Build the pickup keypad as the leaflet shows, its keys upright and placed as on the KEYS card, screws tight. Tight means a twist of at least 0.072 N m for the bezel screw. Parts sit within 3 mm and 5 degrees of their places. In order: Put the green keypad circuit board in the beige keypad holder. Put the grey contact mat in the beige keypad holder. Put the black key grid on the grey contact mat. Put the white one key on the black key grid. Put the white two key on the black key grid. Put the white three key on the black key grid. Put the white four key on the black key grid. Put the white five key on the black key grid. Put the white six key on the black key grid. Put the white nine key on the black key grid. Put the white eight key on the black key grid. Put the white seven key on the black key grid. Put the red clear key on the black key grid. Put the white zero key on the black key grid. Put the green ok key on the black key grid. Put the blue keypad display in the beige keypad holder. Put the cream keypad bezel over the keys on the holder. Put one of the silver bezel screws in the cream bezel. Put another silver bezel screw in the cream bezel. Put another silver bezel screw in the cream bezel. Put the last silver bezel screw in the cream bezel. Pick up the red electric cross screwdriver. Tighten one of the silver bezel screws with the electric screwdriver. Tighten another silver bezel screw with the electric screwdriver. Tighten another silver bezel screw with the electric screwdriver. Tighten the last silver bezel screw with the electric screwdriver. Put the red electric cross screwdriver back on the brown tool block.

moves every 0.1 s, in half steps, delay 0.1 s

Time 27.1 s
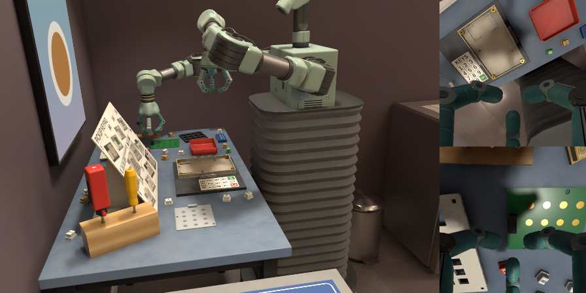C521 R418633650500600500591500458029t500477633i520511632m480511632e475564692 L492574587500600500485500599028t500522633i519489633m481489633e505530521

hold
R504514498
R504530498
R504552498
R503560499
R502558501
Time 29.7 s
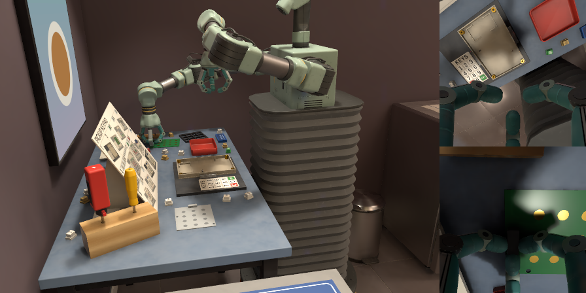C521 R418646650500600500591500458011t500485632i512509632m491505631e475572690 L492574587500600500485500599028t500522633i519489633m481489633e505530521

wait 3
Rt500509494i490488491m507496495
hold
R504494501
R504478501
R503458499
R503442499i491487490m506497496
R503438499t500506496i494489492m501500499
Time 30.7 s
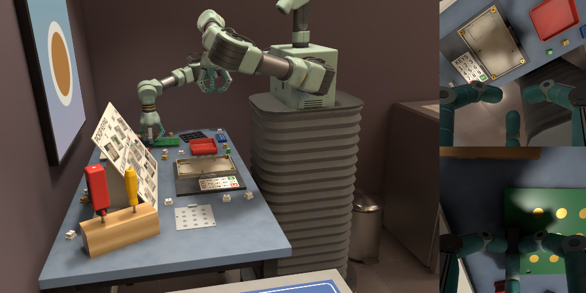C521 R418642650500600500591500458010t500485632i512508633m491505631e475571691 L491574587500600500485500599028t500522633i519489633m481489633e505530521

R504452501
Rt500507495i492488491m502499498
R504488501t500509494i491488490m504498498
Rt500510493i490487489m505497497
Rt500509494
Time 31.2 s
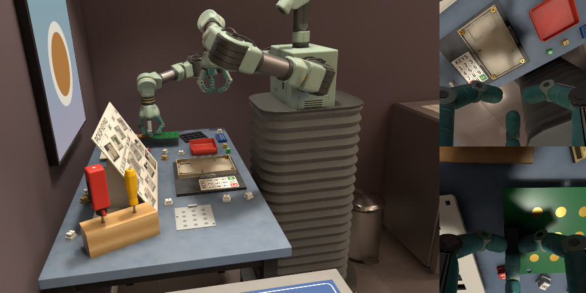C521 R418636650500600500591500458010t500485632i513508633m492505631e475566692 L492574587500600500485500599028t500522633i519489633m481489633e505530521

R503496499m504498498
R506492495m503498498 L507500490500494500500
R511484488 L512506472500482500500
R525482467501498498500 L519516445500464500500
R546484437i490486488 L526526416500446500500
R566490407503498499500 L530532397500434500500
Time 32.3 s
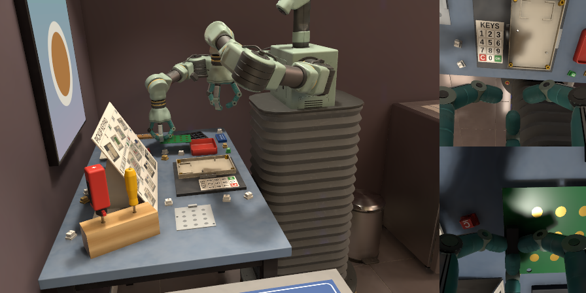C521 R437633621501600503592501460011t500485632i513508633m492505631e473565680 L499585556500600501424500565028t500522633i519489633m481489633e525543493

R585496384503498499500 L534534387498424499500
R585496384503498499500 L536534388497426501500
R583496383501496498500 L534534390499426502500
R583496383501498498500 L534534390499426502500
R585496384502498497500t500510493m501499500 L533536389500424500500
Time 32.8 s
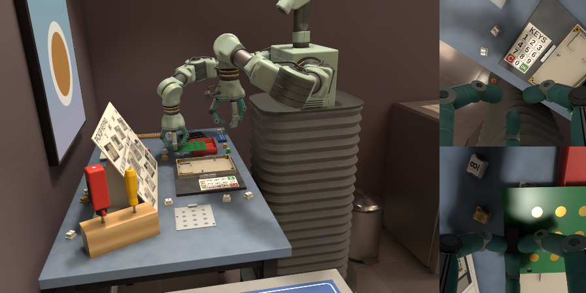C521 R452633599501600505592501462011t500485632i513508633m492505631e472565665 L505591535500600501402500522028t500522633i519489633m481489633e543549481

R585496384504498498500e527512380 L532534391498426499500
R583496387 L529532401498432499500
R578498394503498499500 L524524419498446499500
R562506417 L517516446498462499500
R542518446500498500500 L511506474
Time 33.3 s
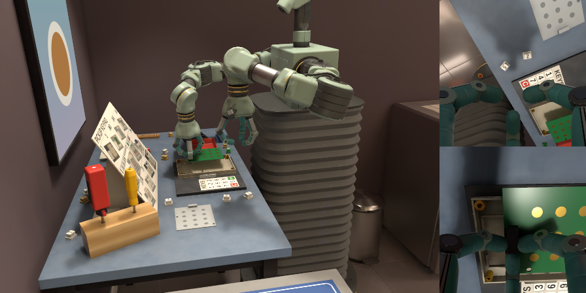C521 R468633574502600507593501463011t500485632i513508633m491505631e477567642 L511599513500600501404500474028t500522633i519489633m481489633e565555474

R521520476
R509514494 L502498501499498502500
hold
hold
hold
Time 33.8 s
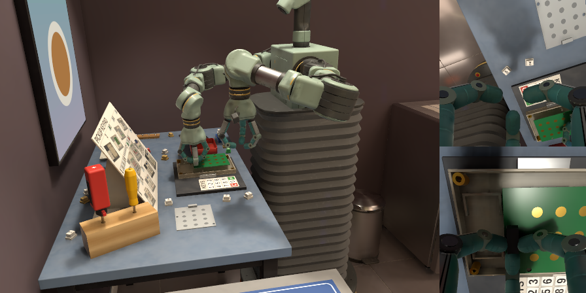C521 R472636569502600507593501463011t500485632i513508633m491505631e480569634 L511599511500600500405500468028t500522633i519489633m481489633e568556473

Ri490487488m500499500
R502498501
L501496506
L500496507
hold
hold
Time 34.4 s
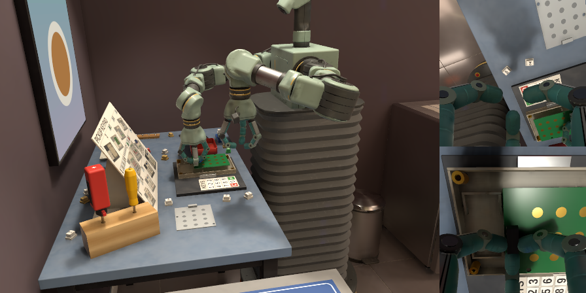C521 R472636569502600507593501463011t500485632i513508633m491505631e480569634 L511599511500600500405500468028t500522633i519489633m481489633e568556473

L502496504
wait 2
R501500506
R503506507497500501500
R502510508
R501510506
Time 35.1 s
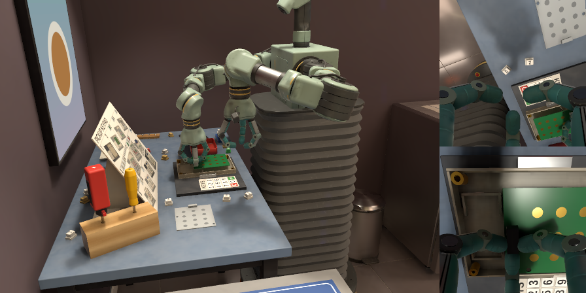C521 R472637569502600507593501463011t500485632i513508633m491505631e480569635 L511599511500600500405500468028t500522633i519489633m481489633e568556473

R501512503
R502514501
R503518502
R503516502
R502512504
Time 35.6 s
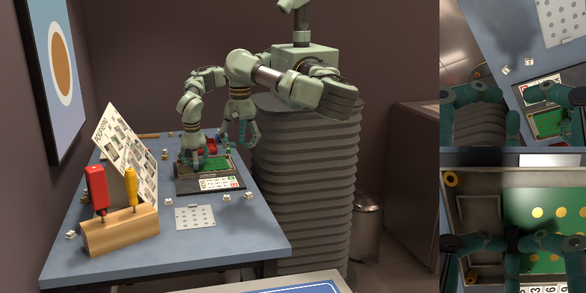C521 R472641569502600506593501463011t500485632i513508632m491505631e480572635 L511599511500600500405500468028t500522633i519489633m481489633e568556473

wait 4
R503496502
R502496504
hold
hold
R502496504t500505496i494494494
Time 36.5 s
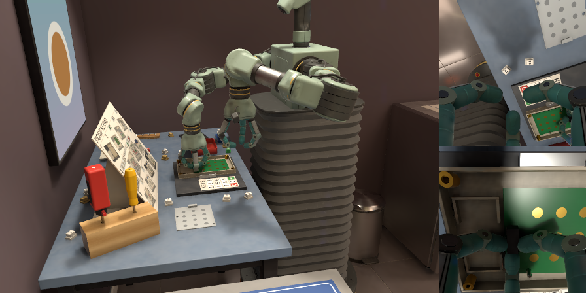C521 R472642570502600506593501463011t500485632i513508632m491505631e480573635 L511599511500600500405500468028t500522633i519489633m481489633e568556473

Rt500499500i499500500
Rt500498500i501501500m499501500
Rt500497500i503502500m497502500
R502498504t500496500i504502500m496502500
Rt500496500i504502500m493504500
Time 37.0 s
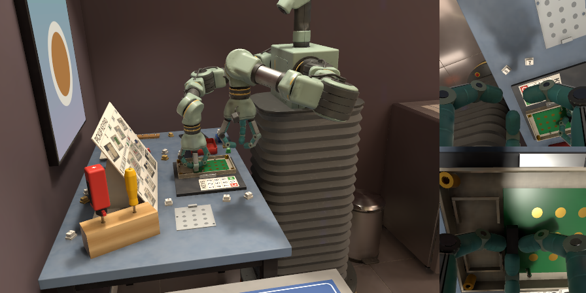C521 R472642570502600506593501463015t500482632i514509632m489506632e480573636 L511599511500600500405500468028t500522633i519489633m481489633e568556473

Rt500498500i503501500m494504501
hold
hold
hold
R503490502m498501501
R503476502m498502501
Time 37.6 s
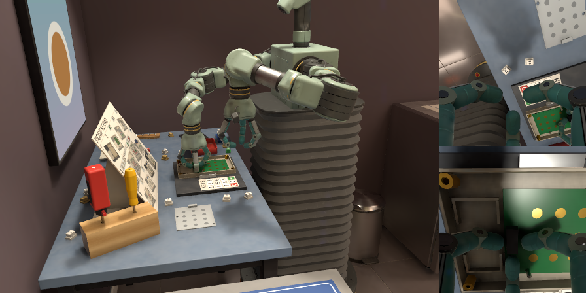C521 R472642570502600506593501463024t500479632i517510633m483509632e480573636 L511599511500600500405500468028t500522633i519489633m481489633e568556473

R502460501m499501501
R501448503
R501452503
R502468504
hold
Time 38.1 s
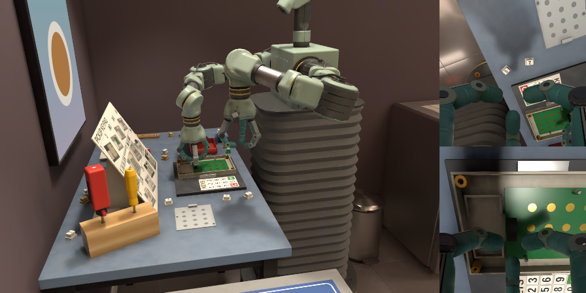C521 R472634570502600506593501463025t500479632i517510633m482511633e479568636 L511599511500600500405500468028t500522633i519489633m481489633e568556473

hold
hold
R503490527499504502500
R505482557499510502500
R507472595499518502500
R510466623497524501500
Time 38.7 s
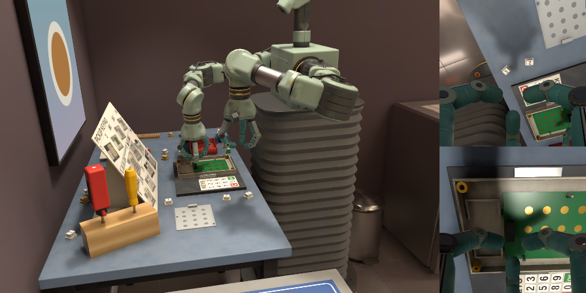C521 R472633573501600506592501462025t500479632i517510633m482511633e478567640 L511599511500600500405500468028t500522633i519489633m481489633e568556473

R511462639499526502500
R512462644499526502500e477496642
R512460644500526500500e487490639
R514462646500528500500e496492643
R512460644500528500500
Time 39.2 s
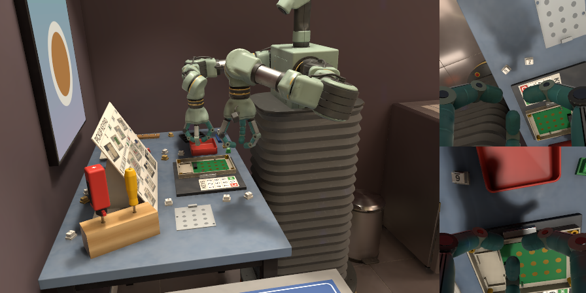C521 R474626600501600504584502446025t500479632i517510633m482511633e472565668 L511599512500600500405500468028t500522633i519489633m481489633e568556473

R514460646500528500500
R511460646500528500500
R513462647500528500500
R512460644499528502500
R512460644499526502500
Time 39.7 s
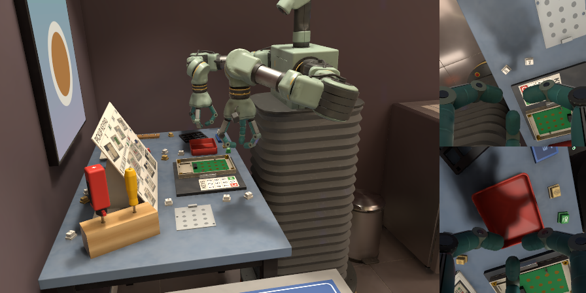C521 R477618630501600503572501430025t500479632i517510633m482511633e476561698 L511599512500600500405500468028t500522633i519489633m481489633e568556473

R512460644499526502500
R512462644500526500500
R514462646500528500500
R512460644500528500500
R513460643498528499500
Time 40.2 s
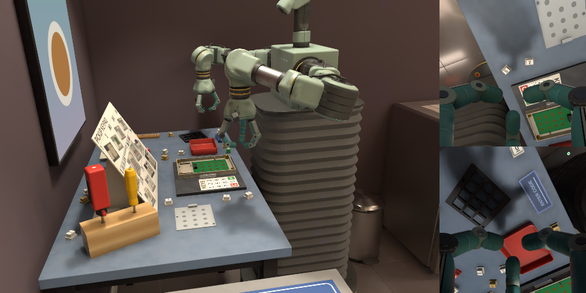C521 R480610659500600502557501418025t500479632i517510633m482511633e491557727 L511599512500600500405500468028t500522633i519489633m481489633e568556473

R513460643498526499500
R512462642500526500500
R511462639500526500500
R510468619499524502500
R510470594500518500500
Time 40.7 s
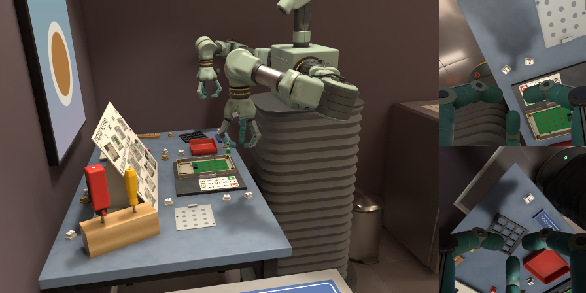C521 R482602689500600500540500408025t500479632i517510633m482510633e516555749 L511599512500600500405500468028t500522633i519489633m481489633e568556473

R506462558
R503444527
R500414507502502501500
R502388501
R503368499
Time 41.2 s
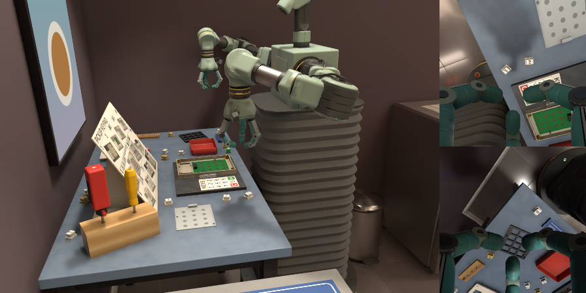C521 R483593702500600500532500405025t500479632i517510633m482510633e526553754 L511599512500600500405500468028t500522633i519489633m481489633e568556473

R504362498
R504378498e486426478
R503404499e495432482
R503440499
hold
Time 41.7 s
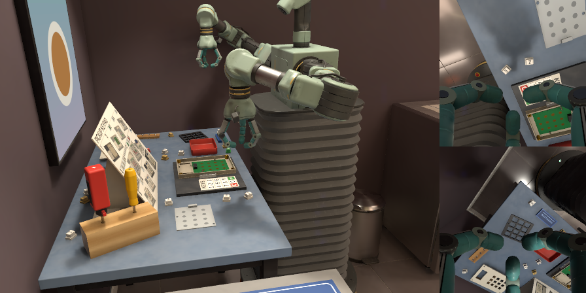C521 R483568701500600500532500405025t500479632i517510633m482511633e522540750 L511599512500600500405500468028t500522633i519489633m481489633e568556473

hold
hold
hold
R503498502
B500501500
B499507500
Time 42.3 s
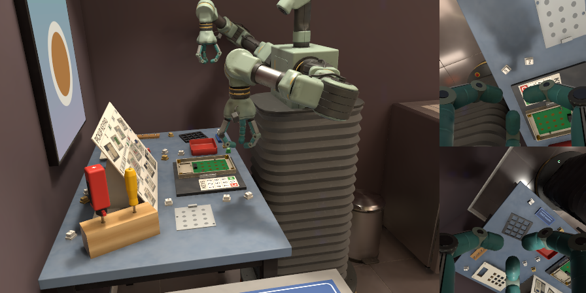C521 R483564701500600500532500405025t500479632i517510633m482510633e522537750 L511599512500600500405500468028t500522633i519489633m481489633e568556473

B496518500
R503496495500500500500 B494531500
B492543501
B490552501
B488558501
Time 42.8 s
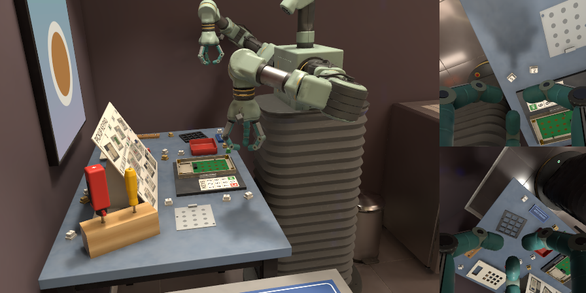C521 R487565692500600500532499405025t500479632i517510633m482510633e526537739 L515599502500600500405500468028t500522633i519489633m481489633e573556462

B488561501
B488562501
B489558501
B490551501
B491542501
